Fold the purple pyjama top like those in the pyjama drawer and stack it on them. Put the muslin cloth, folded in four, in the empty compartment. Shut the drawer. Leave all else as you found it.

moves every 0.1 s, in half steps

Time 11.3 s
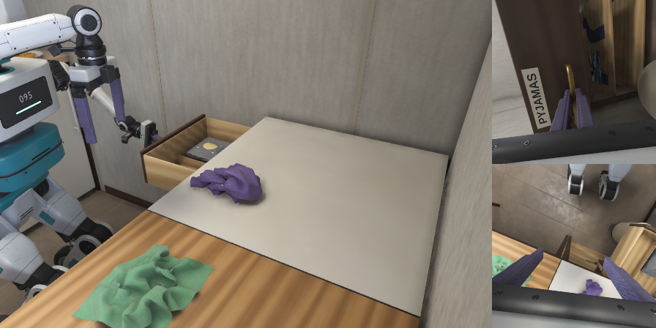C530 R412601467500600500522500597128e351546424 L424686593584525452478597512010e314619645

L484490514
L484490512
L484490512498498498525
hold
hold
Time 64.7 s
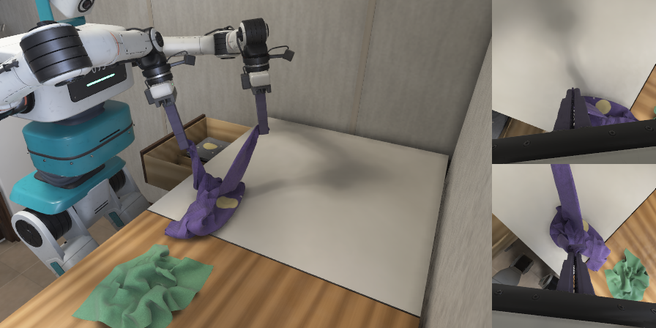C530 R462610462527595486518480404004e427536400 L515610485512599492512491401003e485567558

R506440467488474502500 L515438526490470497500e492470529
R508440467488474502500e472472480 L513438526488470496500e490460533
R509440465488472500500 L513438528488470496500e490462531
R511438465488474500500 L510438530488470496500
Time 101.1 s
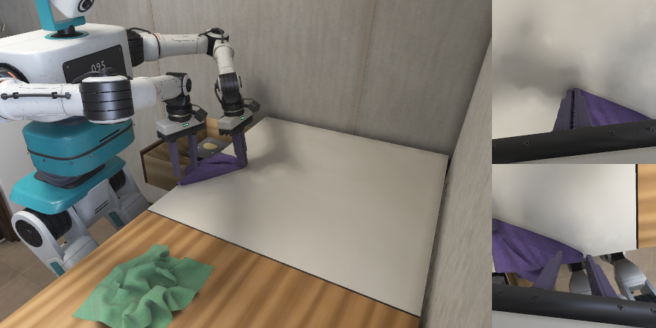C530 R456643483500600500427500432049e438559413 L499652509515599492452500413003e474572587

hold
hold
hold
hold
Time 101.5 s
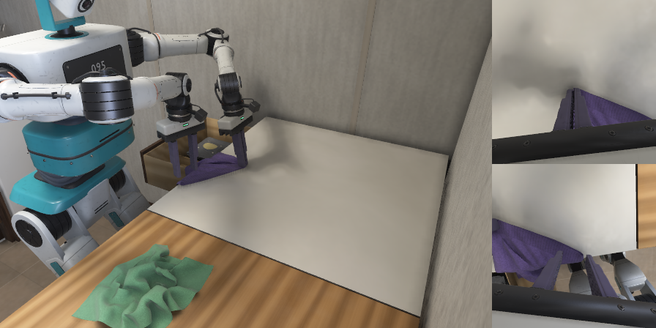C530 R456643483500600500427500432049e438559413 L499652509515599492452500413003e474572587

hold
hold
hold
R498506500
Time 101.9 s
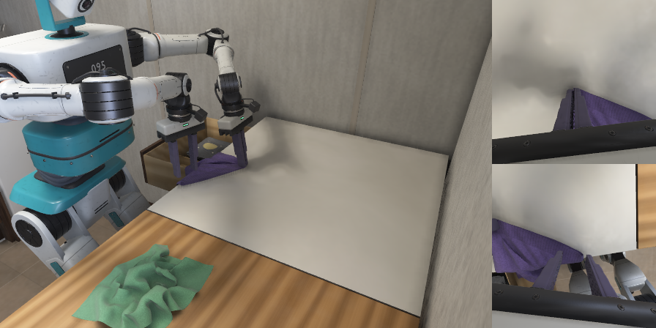C530 R456643483500600500427500432049e438559413 L499652509515599492452500413003e474572587

R496514499
R496522501
R496528503
R494532501
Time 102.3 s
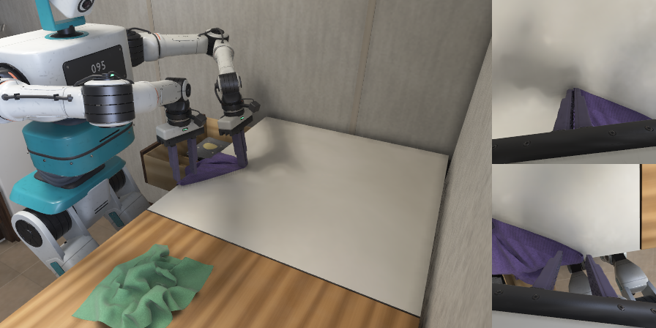C530 R456648484500600500427500432049e439561413 L499652509515599492452500413003e474572587

R494530501
R494524501
R496518501
hold
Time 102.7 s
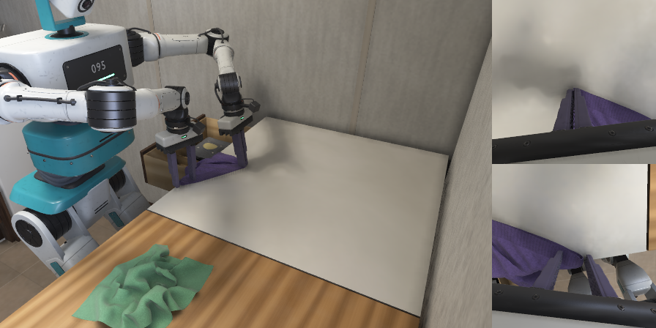C530 R454653484500600500427500432048e439564414 L499652509515599492452500413003e474572587

hold
R498506500500500502500
hold
hold
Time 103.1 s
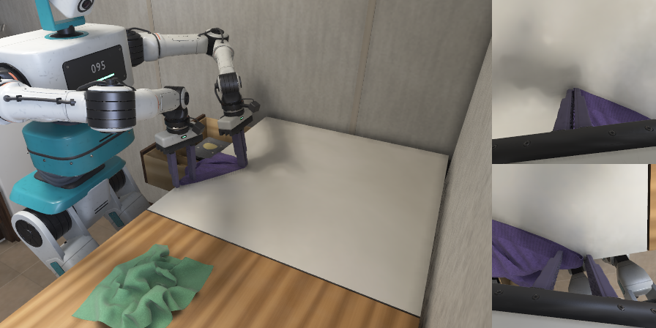C530 R454653484501600500427501432048e439564413 L499652509515599492452500413003e474572587

hold
hold
R498506498500500502493
hold
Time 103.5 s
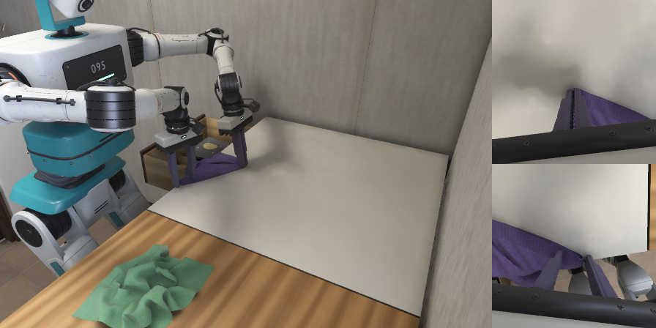C530 R454653484501600501427501432049e439564413 L499652509515599492452500413003e474572587

hold
hold
R498506498498500504493
hold
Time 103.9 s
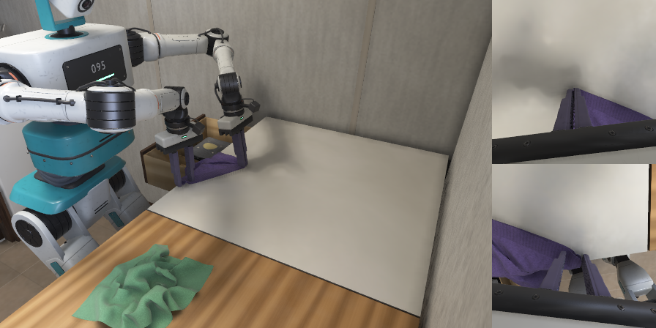C530 R455653484501600501427501432035e439564413 L499652509515599492452500413003e474572587

R498506498500500502500
hold
hold
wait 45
R498506498498500502493
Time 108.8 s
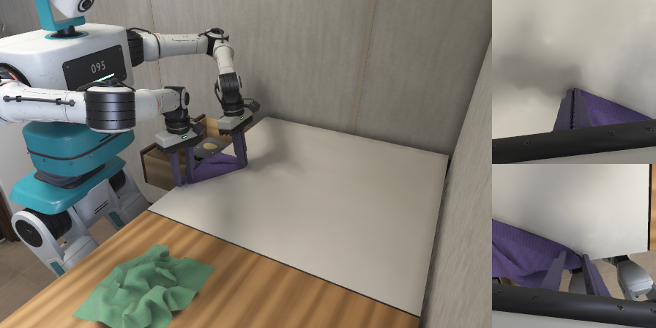C530 R455653484501600501427501432035e439564413 L499652509515599492452500413003e474572587

hold
hold
R498506498500500502504
R498506498500500502504
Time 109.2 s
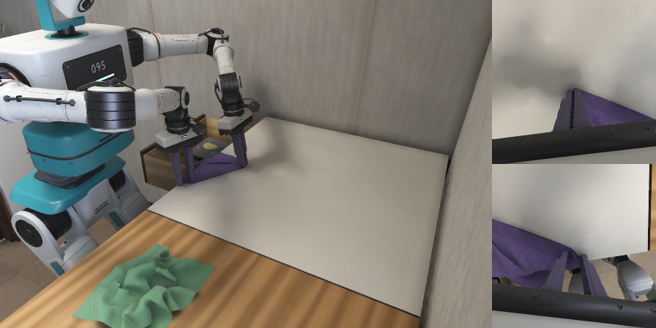C530 R455653484501600501427501432028e439564413 L499652509515599492452500413003e474572587

R496506498498500502497
hold
hold
hold
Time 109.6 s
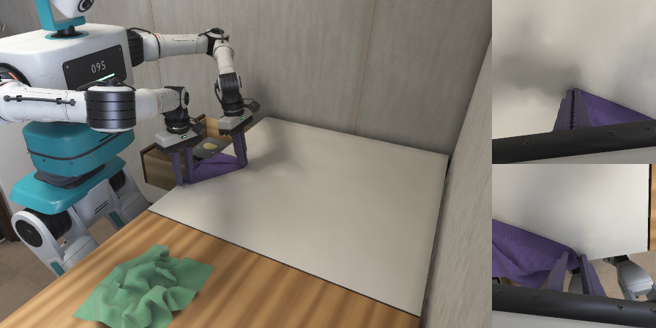C530 R455653484501600501427501432025e439564413 L499652509515599492452500413003e474572587

R498506498500500502496
hold
R496506498498500502497
hold
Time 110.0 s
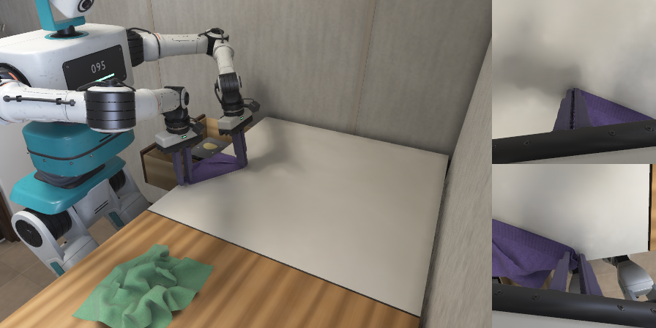C530 R455653484501600501427501432019e439564413 L499652509515599492452500413003e474572587

R498506498499500504495
hold
R497506496498500502497
hold
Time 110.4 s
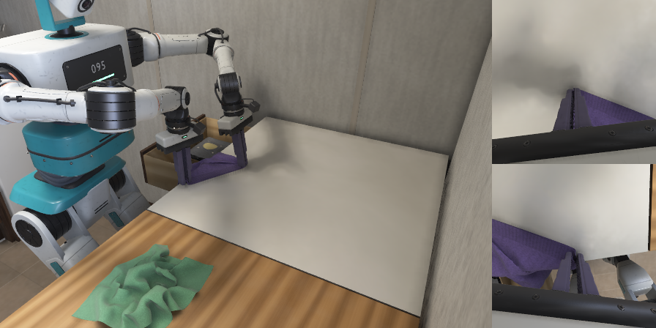C530 R455653484500600501427501432012e439564413 L499652509515599492452500413003e474572587

R497506496498500502497
hold
R496506498500500502497
hold
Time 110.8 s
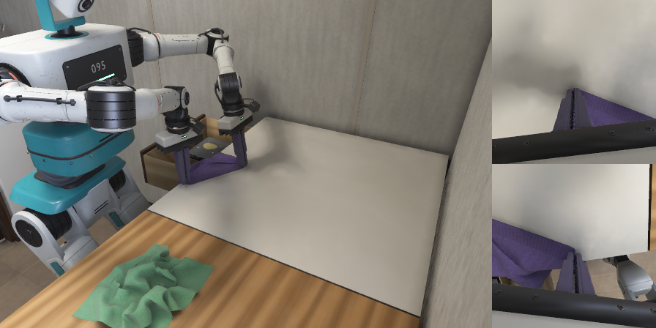C530 R455653484501600501427501431005e439564413 L499652509515599492452500413003e474572587

hold
hold
hold
R499506496498500502490
hold
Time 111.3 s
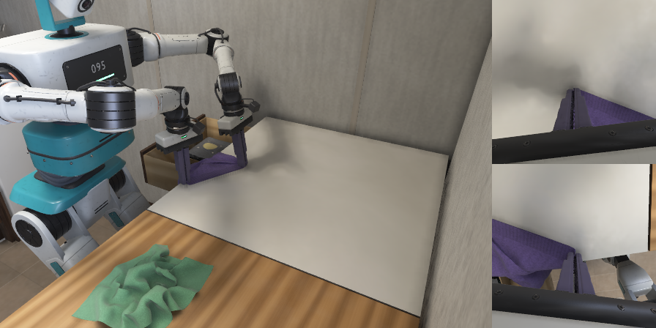C530 R455653484501600501427501431004e439564413 L499652509515599492452500413003e474572587

hold
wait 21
R504502486498498502500 L502500496
R511498473496494499500 L503494492
R521492460494488497500 L506488487
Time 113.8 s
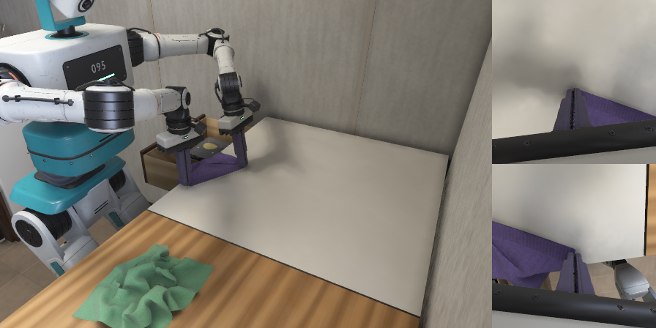C530 R456652481501600499430500429004e439564412 L499651508515599492452500413003e474572586

R526486453495484495500 L508486481
R531484449495482495500 L509486479
R531486449495482495500 L509486479
R532488452495482495500 L511488477
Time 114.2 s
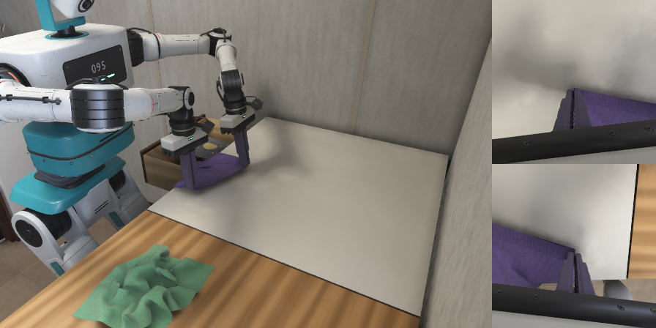C530 R463649470505600496439500420004e436560406 L501648503515599492452500413003e477571582

R532490452495484495500 L513492477500500498500
R534494452495486495500 L513496475498500498500
R536498454495488495500 L513498475498500498500
R536500454495490493500 L515500474499500496500
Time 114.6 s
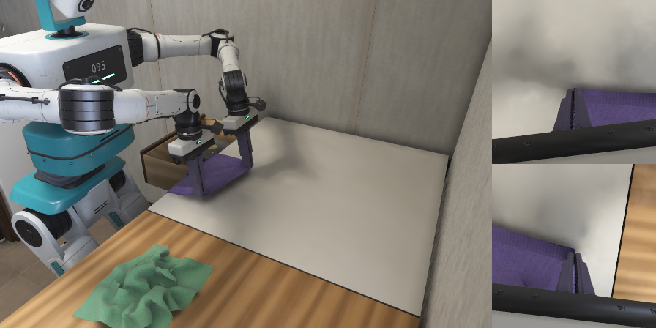C530 R471648460509599493448499415004e434559400 L504647498516598491452500413003e479571578

R536500452497492494500 L516500472
R536500452497492494500 L516500468499500496500
R537502450497492494500 L518500466e512498471
R536502452497494494500 L522500467499500496500e512492469
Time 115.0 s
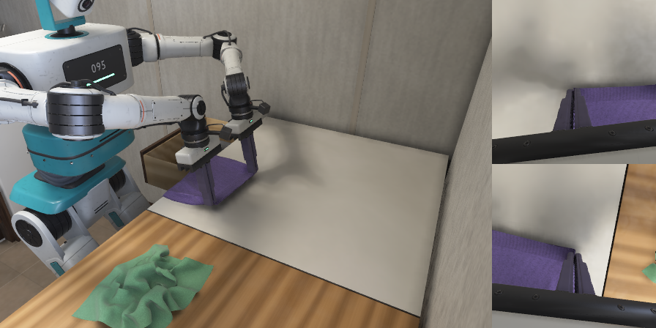C530 R478648450514599492453500412004e431559395 L507647491518598490452500412003e482572571

R538500454495494493500 L524500467499500496500e510500473
R540500457495494493500 L524500469499500496500e510502471
R544500459497494494500e493500489 L528502471499500496500
R545500461497492494500e497500494 L532500474499500496500
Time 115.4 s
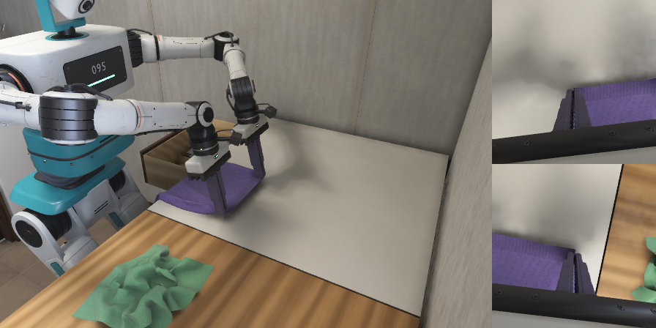C530 R488648441519598491457500410004e429559392 L513647484521597489452501412003e484571565

R547498466495494491500e500496500 L534498474497500494500
R548504468493498489500 L537502477495500491500
R552500470494498487500 L541500477493500489500
R550500468494498487500 L543500477494500487500
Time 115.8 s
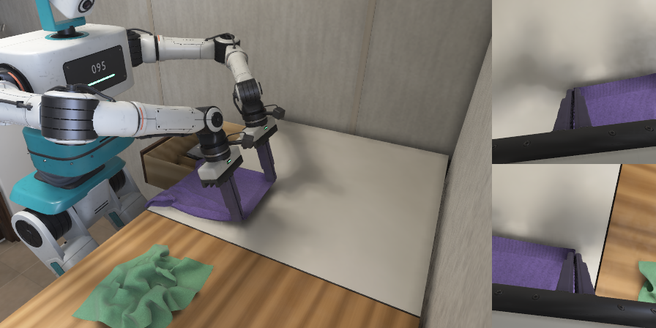C530 R498648434527595487459499409004e430559392 L522647479527595485452500412003e485572561

R550502468494500485500 L543502475494500485500
R550504468492500485500 L546502474492500485500
R552504470492500485500 L548502474492500485500
R552502470494500487500 L550502472494500487500
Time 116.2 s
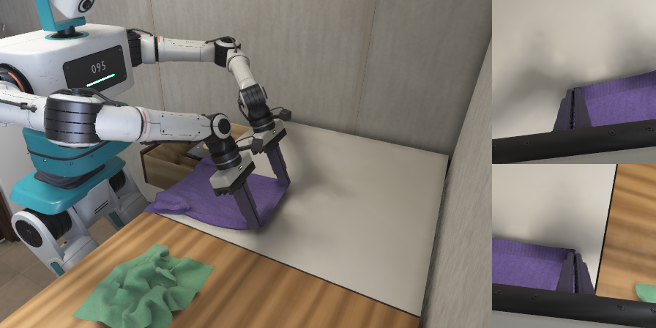C530 R510649427537591483459499409004e431561393 L531648473536591480452500412003e485573558

R552502470494500487500 L552504472494500487500
R552504468494500485500 L552504470492500485500
R552504468494500485500 L554504471492500485500
R552504468494500485500 L556504471494500487500
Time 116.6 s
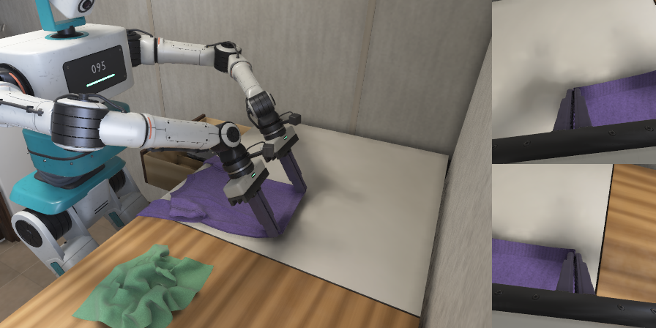C530 R521649421546586479459499409004e432564395 L543648466545586475452500412003e486576552

R552506470494500485500 L558504471494500487500
R552508470494500485500 L559504467492500485500
R554508471492500485500 L561504467492500485500
R554508471492500485500e513516526 L563506468494500485500
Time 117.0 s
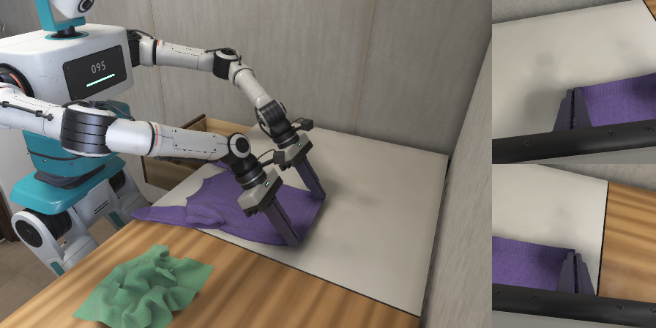C530 R533650414555580475459499409004e433568398 L556649459553580471452500413003e486580545

R552506470494500487500 L563506468494500487500
R542508475495500489500 L552504474495500489500
R531510482497500492500 L537504483495500491500
R515508490 L521502491497498494500
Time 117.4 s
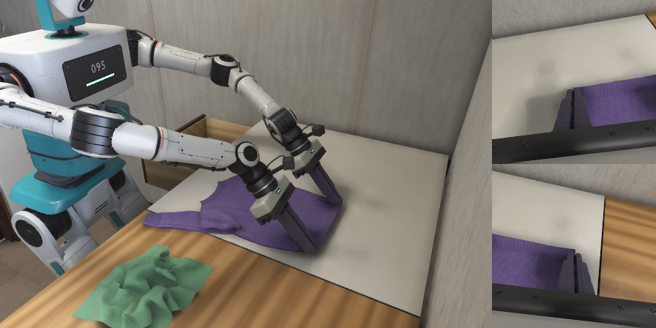C530 R541650410560575473459499409004e435571402 L565650454558575468451500413003e485582536

hold
hold
hold
hold
L502502500502500500528
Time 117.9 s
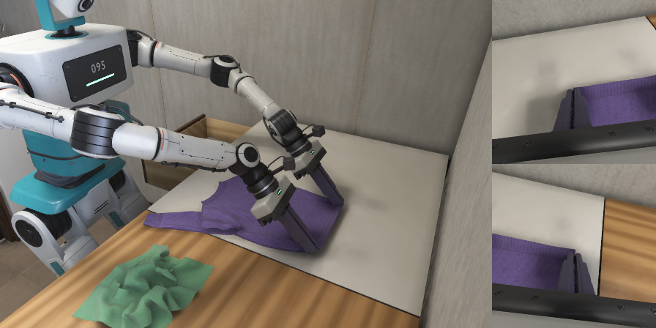C530 R541650409561575473459499409004e435572403 L566650454559574468452500412003e484583536

hold
hold
hold
hold
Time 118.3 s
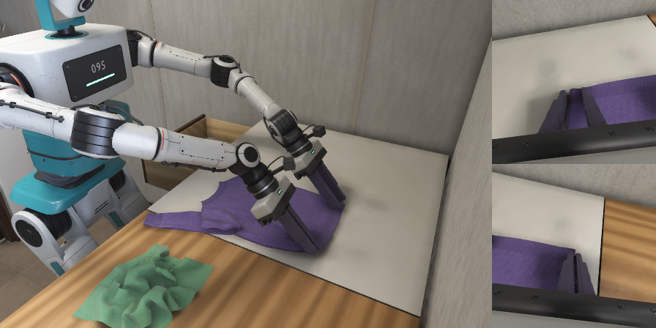C530 R541650409561575472459499409004e435572403 L566650454559574468452501412031e484583535

hold
L498500498
hold
hold
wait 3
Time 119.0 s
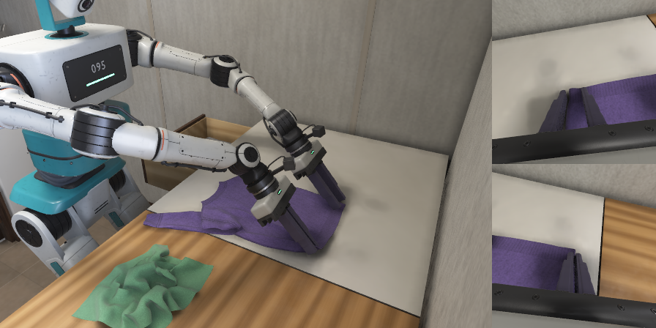C530 R541650409561574472459499409004e435572403 L566650454559574468452501412031e484583535

L499480504
L495456509500500502503
L486436514501502504500
L476432515501502506505
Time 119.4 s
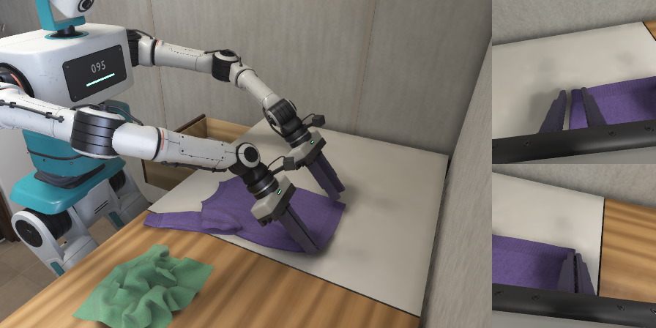C530 R541650409561574472459499409004e435572403 L564642456558575468451500413031e486578540

L465446518503500508500
L451466520505500509500e504468533
L433478520505500509500e501470540
L419482518505500511503
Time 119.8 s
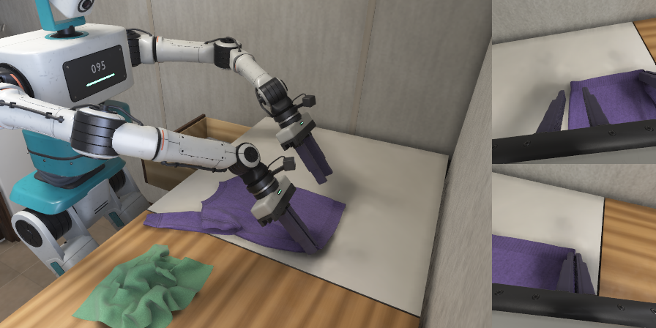C530 R541650409561574472459499409004e435572403 L553632460554579470451500413036e486571548

L407486516507500511500
L397488515507500511500
L394490511505500509500
L394492507505500511504
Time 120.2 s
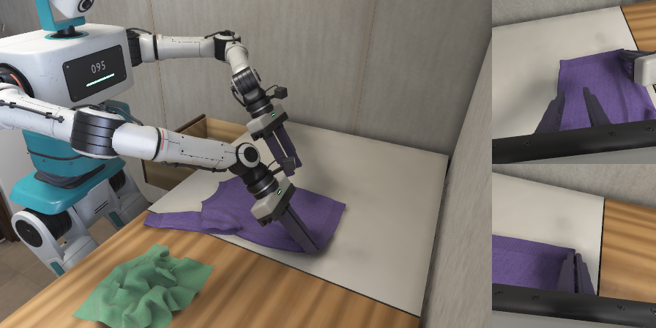C530 R541650409561574472459499409004e435572402 L532629463548583473451500413039e486568555

L399494499507500511500
L406498492507500511500e502486488
L419502484505500509500e503490478
L430504477503500506500e504496470
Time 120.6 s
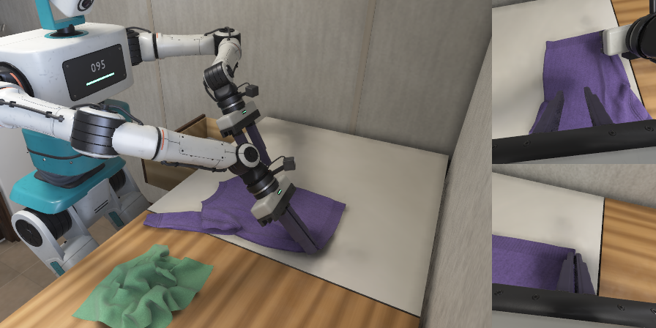C530 R541650409561575472459499409004e435572403 L512628462543587476452500413043e486566553

L435508470e503500462
L438512462502500502503
L437520456
L438524450
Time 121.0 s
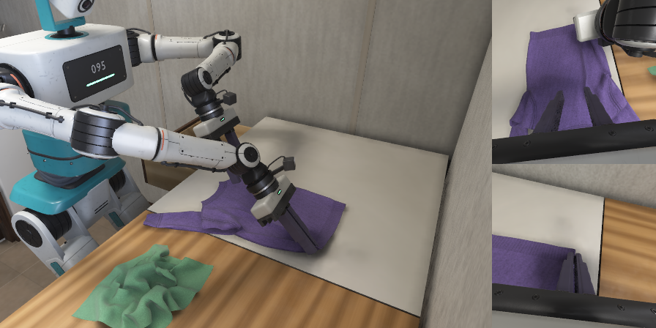C530 R541650409561574472459499409004e435572403 L497631454541588477451500413043e487567543

L437530443
L437534438
L440536430
L445538428
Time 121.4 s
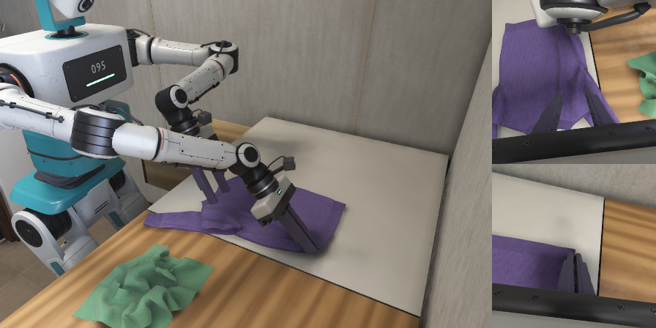C530 R541650409561575472459499409004e435572403 L484638441541588477452500413046e484571525

L456534438
L470526454
L485514476
L495504491
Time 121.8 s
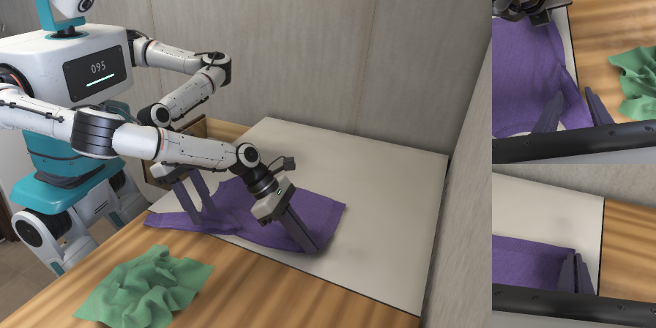C530 R541650409561574472459499409004e435572403 L477643430541588478452500412046e480575514

hold
hold
L502500500
hold
L504500501
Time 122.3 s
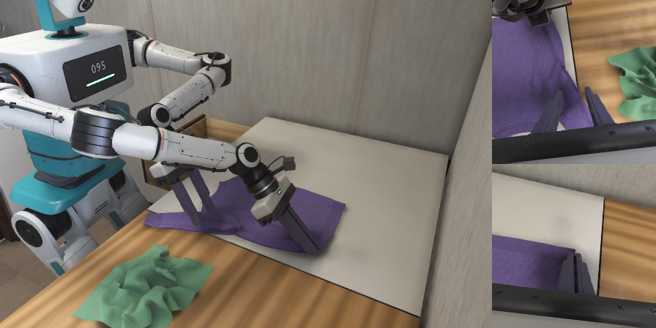C530 R541650409561574472459499409004e435572403 L477643430541588477451500413046e480575514

hold
hold
hold
L500506500
L498512500e500498500
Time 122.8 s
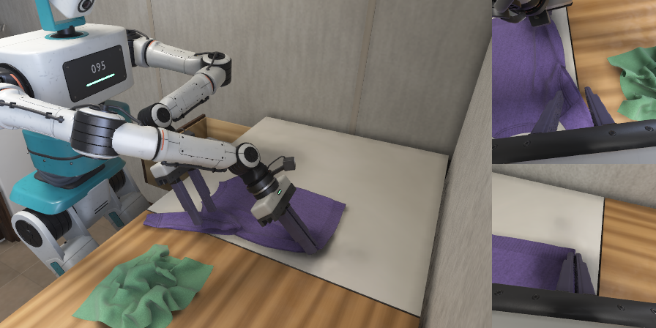C530 R541650409561574472459499409004e435572403 L477643430541588477451500413046e480575514

L498520502
L498524502
L496528501
L496526501
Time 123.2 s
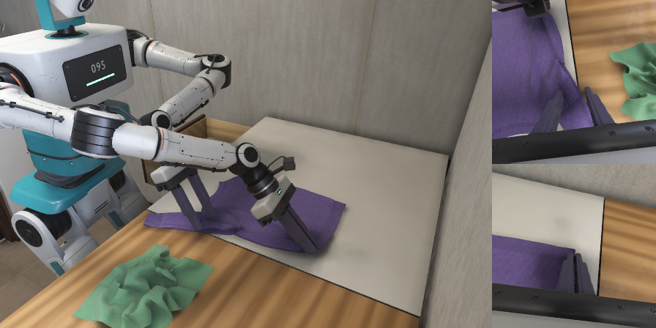C530 R541650409561574472459499409004e435572403 L476648431541588477451500413046e480577514

L498522502
L500516500
hold
hold
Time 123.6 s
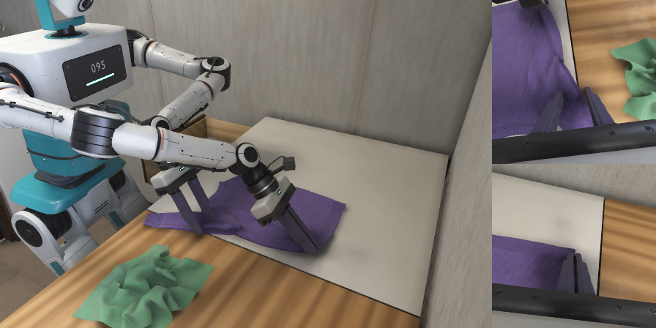C530 R541650409561574472459499409004e435572403 L476651431541588477451500413046e479579514

hold
hold
L499508504500500500495
L501508506500500502488
L503508506500500502500
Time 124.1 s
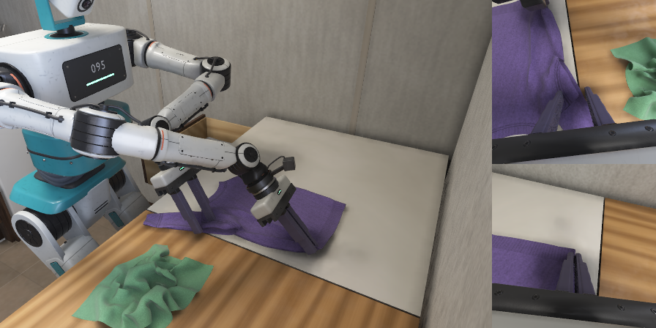C530 R541650409561574472459499409004e435572403 L476651431542588477451500413041e479579514

L505508509500500502481
L503506506
L503508506500500502494
L505508507
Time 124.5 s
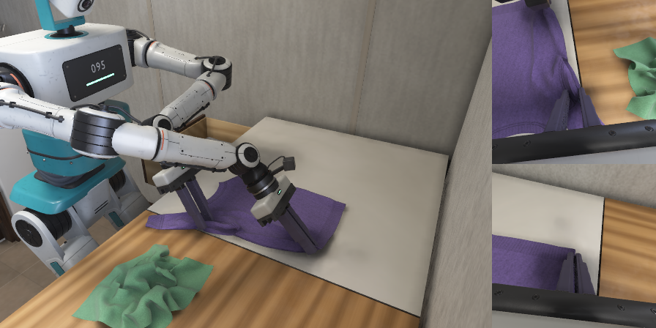C530 R541650409561574472459499409004e435572403 L477651433542588476451500413021e480579515

L503508506502500502493
L505508509
L505508509500498500494
L505508509500498500500
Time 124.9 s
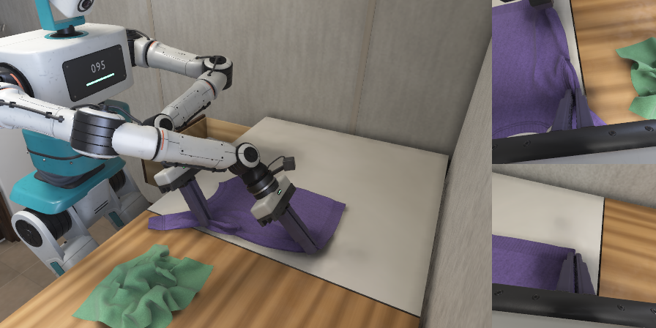C530 R541650409561574472459499409004e435572403 L478651434542588476452500412008e481578517

L503508508502500502495
L505508509502500502500
L505508509
hold
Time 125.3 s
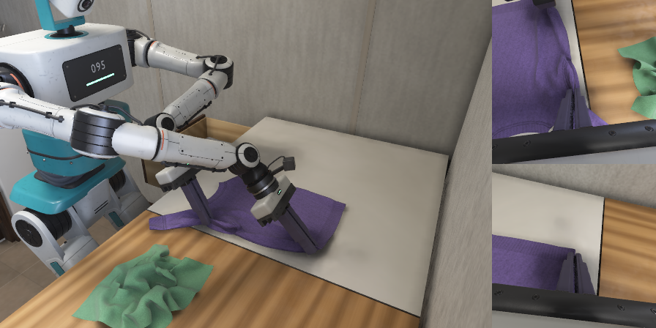C530 R541650409561574472459499409004e435572403 L478651435541588476451499413004e481578518

hold
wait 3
R499504504498500502500 L503500504500500502500
R499498504496502501500 L503490506
R501490506494502499500 L505480509496500503500
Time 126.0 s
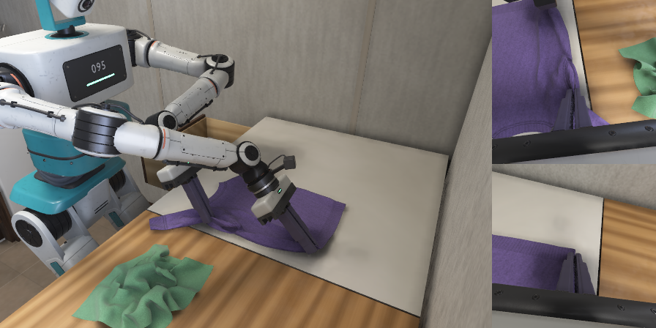C530 R541650409560574470458497409004e436572403 L478649436540588476451498413004e482578519

R503482508494502497500 L507472511493500505500
R505482511494502497500 L506472513491500507500
R506486513494504497500 L508476515489500507500
R508488515497502496500 L510482519485500508500
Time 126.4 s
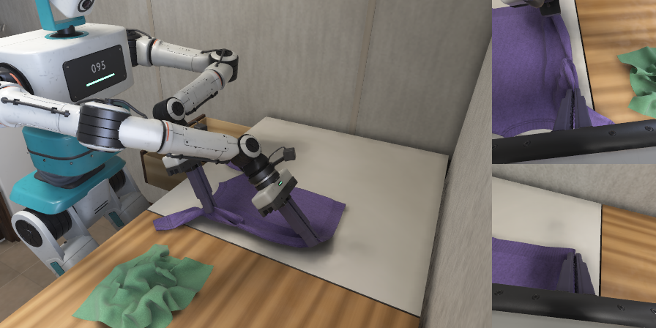C530 R542646412561571466456494410004e437570406 L480644439536588469452489413004e484576527

R510488517499502494500 L513484522483500510500
R510492517499502492500 L513488524483500510500
R510494517499502492500 L513492526483500510500
R510498517499502492500 L513496524481500510500
